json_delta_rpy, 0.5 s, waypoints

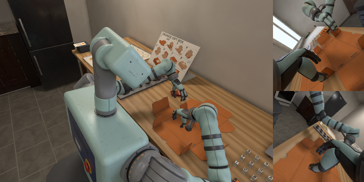R 402 -4 110, 3 15 -99, 8 98 16, 42, tips 13 13 105, 18 66 106, 4 67 105. L 543 131 110, 1 -18 -98, -6 98 -18, 41, tips 13 -12 104, 18 -65 105, 4 -68 105. Base. Camera -104 -369 757, 45 66 -61, 82 -57 0

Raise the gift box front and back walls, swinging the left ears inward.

{"right": {"position": {"x": -48.9, "y": 113.5, "z": -15.5}, "rotation": {"roll": -4.9, "pitch": -2.7, "yaw": 1.7}, "grip": 0.49, "thumb": {"thumb_x": -1.0, "thumb_y": 0.0, "thumb_z": 0.0}, "index": {"index_x": 0.0, "index_y": -1.0, "index_z": 0.0}, "middle": {"middle_x": 0.0, "middle_y": -1.4, "middle_z": -0.5}}, "left": {"position": {"x": 46.4, "y": -22.7, "z": -13.5}, "rotation": {"roll": 0.8, "pitch": 0.0, "yaw": -1.4}, "grip": 0.50, "thumb": {"thumb_x": 0.0, "thumb_y": -1.0, "thumb_z": 0.0}, "index": {"index_x": 0.0, "index_y": -1.1, "index_z": 0.0}, "middle": {"middle_x": 0.0, "middle_y": 1.9, "middle_z": 0.0}}}
